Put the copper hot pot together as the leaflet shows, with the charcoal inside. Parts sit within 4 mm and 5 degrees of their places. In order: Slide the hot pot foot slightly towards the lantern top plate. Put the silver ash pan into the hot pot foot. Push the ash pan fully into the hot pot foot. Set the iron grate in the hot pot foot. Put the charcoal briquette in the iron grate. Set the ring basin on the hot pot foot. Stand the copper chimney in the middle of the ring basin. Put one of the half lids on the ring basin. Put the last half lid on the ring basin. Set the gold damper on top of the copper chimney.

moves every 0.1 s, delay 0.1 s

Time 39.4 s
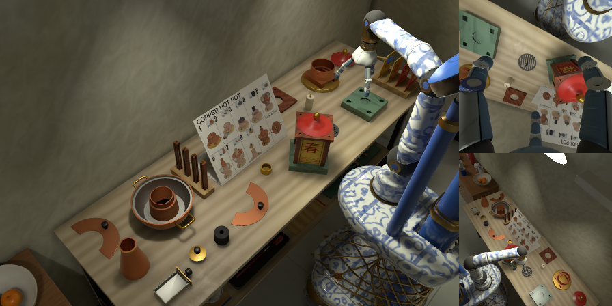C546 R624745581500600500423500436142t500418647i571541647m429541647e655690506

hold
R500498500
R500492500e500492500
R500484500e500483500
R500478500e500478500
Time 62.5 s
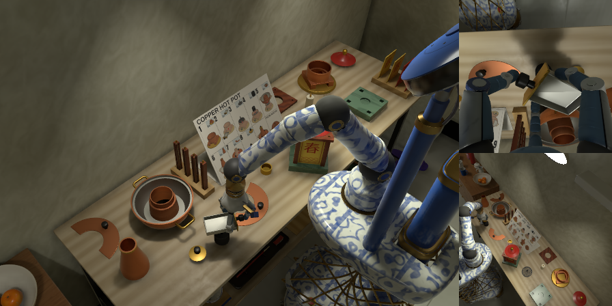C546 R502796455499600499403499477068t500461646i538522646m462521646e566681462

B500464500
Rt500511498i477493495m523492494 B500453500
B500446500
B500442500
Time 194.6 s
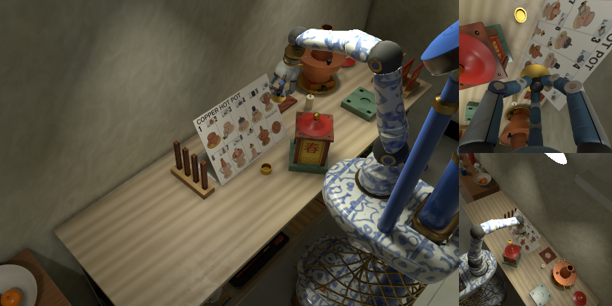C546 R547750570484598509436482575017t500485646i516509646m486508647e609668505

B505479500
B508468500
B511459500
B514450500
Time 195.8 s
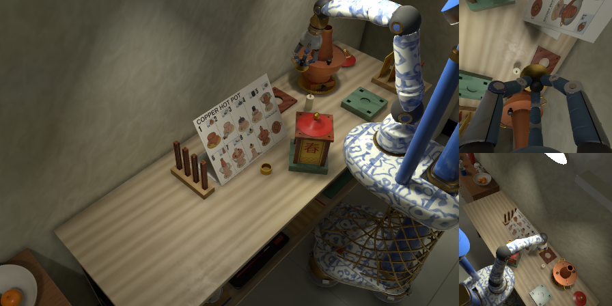C546 R577750623484598509436483575017t500485646i516509646m486508647e639668558

B512457500
B509467500
B506478500
B503489500
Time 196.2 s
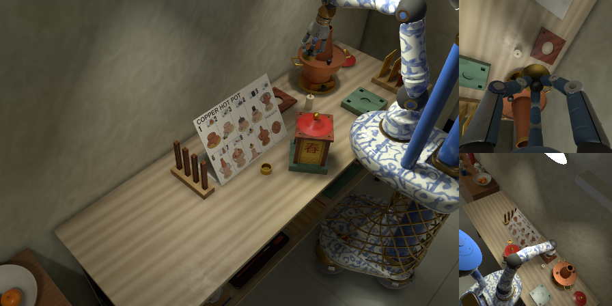C546 R587750640483598509436483575017t500485646i516509646m486508647e649668574

B503496500
B506497501
B508496502
B506497501
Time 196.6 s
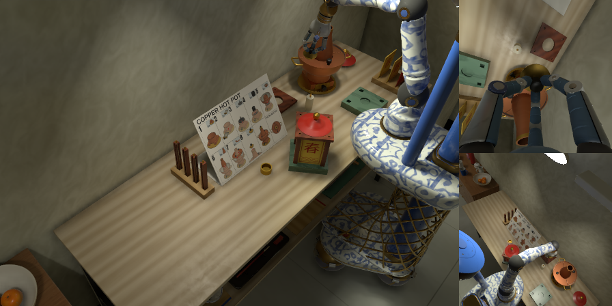C546 R588750642484598509436482575017t500485646i516509646m486508647e650668578

hold
hold
hold
hold
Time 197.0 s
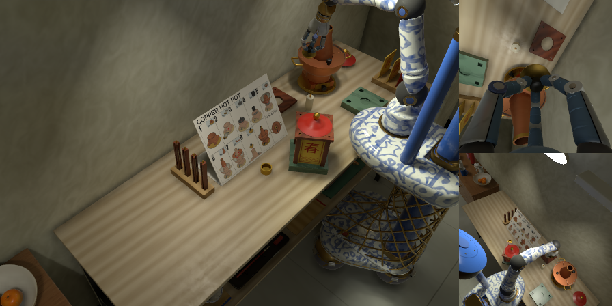C546 R587750644484598509436482575017t500485646i516509646m486508647e649668579

hold
hold
R504496507
R509491516
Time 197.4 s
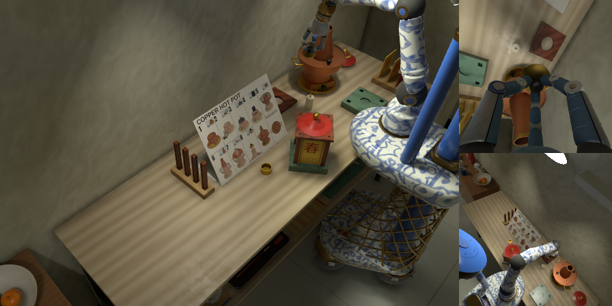C546 R587750644484598509436483575017t500485646i516509646m486508647e649668579

R516484527501500500500
R522479536501500499500
R525476542501500499500t500513493i485490491m517492490
R526475545501500499500
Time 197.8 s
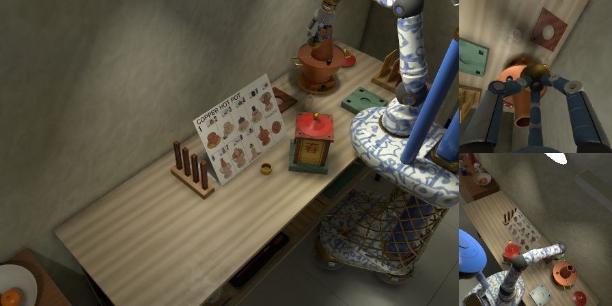C546 R595743657484598510436483575017t500485646i516509646m486508647e649669583

R528475547502501499500
R528477547
R526486543502500499500
R523496538
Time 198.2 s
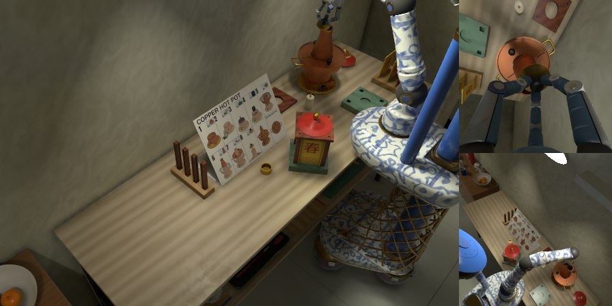C546 R606733676485598511436482575017t500485646i516509646m486509646e647672592

R515505526
R508510515
R503507506
hold
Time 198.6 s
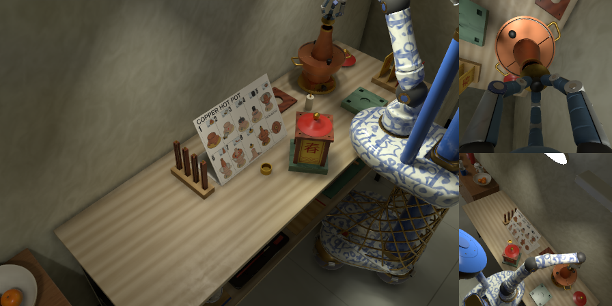C546 R612736686486598512436482575017t500485646i516509646m486509646e645676601

R500500499
hold
hold
R500504500500501499500i484491491m516490491
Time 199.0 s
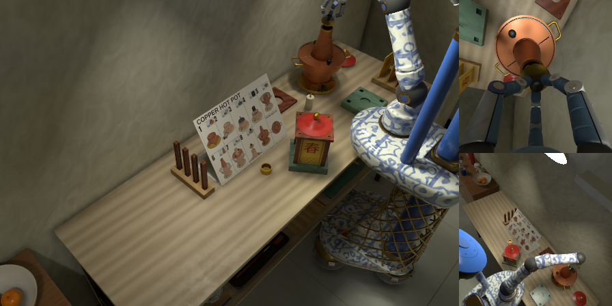C546 R612736686486598512436482575017t500485646i516509646m486509646e645676601

R501508499
R500508499
R500506499
R500504500
